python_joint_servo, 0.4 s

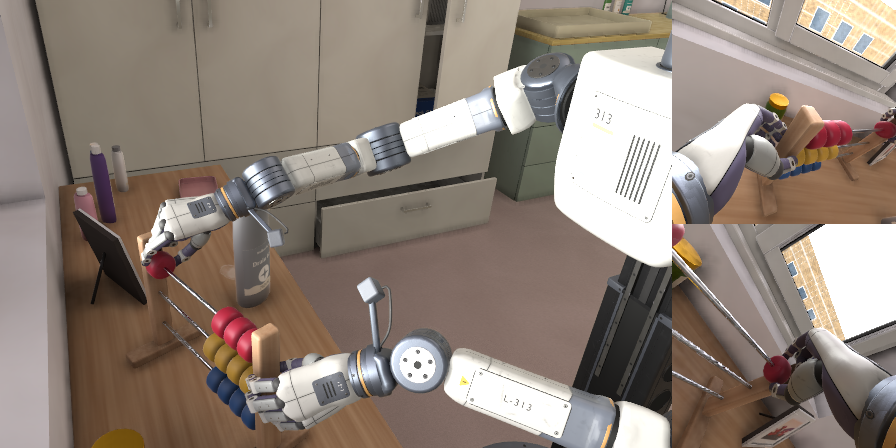R joints 53 35 -49 75 13 -43 22, 783 -292 213, 51 -30 -81, 85 30 42, 25, tips 16 19 124, 15 72 125, 6 45 63, -10 42 56, -22 42 51. L joints 46 23 -58 84 19 -35 103, 688 -12 173, 28 -80 -53, -94 -33 0, 31, tips 15 -23 124, 21 -69 125, 4 -70 125, -13 -65 122, -27 -66 109. Torso joints 782. Camera 859 533 749, -38 -78 -50, -91 41 4
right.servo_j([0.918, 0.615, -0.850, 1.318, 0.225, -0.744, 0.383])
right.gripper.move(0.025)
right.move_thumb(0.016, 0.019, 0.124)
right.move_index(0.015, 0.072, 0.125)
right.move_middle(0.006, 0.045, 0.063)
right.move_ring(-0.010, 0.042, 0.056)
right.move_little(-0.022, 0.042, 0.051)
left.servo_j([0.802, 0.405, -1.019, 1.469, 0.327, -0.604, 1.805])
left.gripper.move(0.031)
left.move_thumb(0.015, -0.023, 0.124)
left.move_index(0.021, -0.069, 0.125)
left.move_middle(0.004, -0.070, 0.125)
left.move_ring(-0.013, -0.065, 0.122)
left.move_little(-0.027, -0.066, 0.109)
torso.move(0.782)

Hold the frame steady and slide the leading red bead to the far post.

right.servo_j([0.918, 0.612, -0.849, 1.311, 0.221, -0.743, 0.383])
right.gripper.move(0.010)
right.move_thumb(0.015, 0.021, 0.124)
right.move_index(0.016, 0.071, 0.125)
right.move_middle(0.006, 0.044, 0.064)
right.move_ring(-0.010, 0.042, 0.058)
right.move_little(-0.021, 0.041, 0.052)
left.servo_j([0.803, 0.407, -1.020, 1.468, 0.329, -0.603, 1.804])
left.gripper.move(0.016)
left.move_thumb(0.016, -0.036, 0.121)
left.move_index(0.020, -0.061, 0.123)
left.move_middle(0.004, -0.067, 0.124)
left.move_ring(-0.013, -0.063, 0.121)
